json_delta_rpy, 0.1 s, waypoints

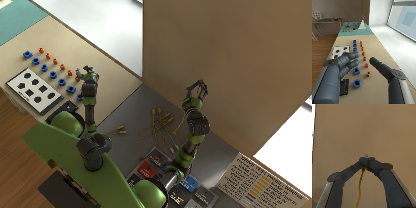R 648 -60 659, 94 31 11, 25 -88 40, 0, tips 0 -11 144, 12 -2 143, -12 11 146. L 466 639 341, 15 92 -35, 98 -19 -8, 24, tips 0 21 145, 12 -19 146, -12 -20 147. Base. Camera -120 -361 1762, 42 30 -86, 64 -77 4

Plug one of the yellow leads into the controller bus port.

{"right": {"position": {"x": 0.5, "y": 0.2, "z": -0.1}, "thumb": {"thumb_x": 0.0, "thumb_y": 7.6, "thumb_z": -3.0}, "index": {"index_x": 0.0, "index_y": -1.3, "index_z": -0.9}, "middle": {"middle_x": 0.0, "middle_y": -14.6, "middle_z": -6.1}}, "left": {"position": {"x": 0.4, "y": -0.4, "z": 0.0}, "rotation": {"roll": -0.2, "pitch": 0.1, "yaw": -0.1}}}
